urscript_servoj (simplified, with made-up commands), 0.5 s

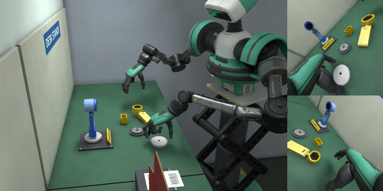R joints 10 48 -2 132 40 -87 25, 441 -261 116, -1 -1 -100, 99 11 -1, 89, tips 15 -5 124, 24 99 125, 6 99 125, -10 40 66, -21 39 59. L joints 56 54 -68 119 43 -58 36, 469 102 41, 0 -1 -100, -87 50 -1, 84, tips 15 3 124, 23 -95 127, 7 -98 126, -10 -40 66, -22 -39 60. Torso joints 246. Base. Camera 916 1002 666, -35 -85 -40, -92 39 -1
right: servoj([0.1806, 0.8297, -0.0275, 2.3073, 0.6993, -1.5103, 0.4401])
right: rq_move(19)
right: set_thumb([0.015, -0.005, 0.124])
right: set_index([0.024, 0.099, 0.125])
right: set_middle([0.006, 0.099, 0.125])
right: set_ring([-0.010, 0.040, 0.066])
right: set_little([-0.021, 0.039, 0.059])
left: servoj([0.9774, 0.9417, -1.1817, 2.0745, 0.7586, -1.0177, 0.6316])
left: rq_move(31)
left: set_thumb([0.015, 0.003, 0.124])
left: set_index([0.023, -0.095, 0.127])
left: set_middle([0.007, -0.098, 0.126])
left: set_ring([-0.010, -0.040, 0.066])
left: set_little([-0.022, -0.039, 0.060])
set_torso([0.246])
set_base([0.000, 0.000, 0.0000])

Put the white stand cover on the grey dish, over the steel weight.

right: servoj([0.1814, 0.8296, -0.0282, 2.3063, 0.6994, -1.5102, 0.4398])
right: set_ring([-0.010, 0.040, 0.065])
left: servoj([0.9289, 0.9193, -1.2041, 2.0341, 0.6926, -0.9695, 0.6419])
left: rq_move(35)
left: set_thumb([0.015, 0.001, 0.125])
left: set_index([0.024, -0.101, 0.125])
left: set_middle([0.007, -0.095, 0.126])
left: set_ring([-0.010, -0.041, 0.066])
left: set_little([-0.021, -0.039, 0.060])
set_base([0.000, 0.000, -0.0002])
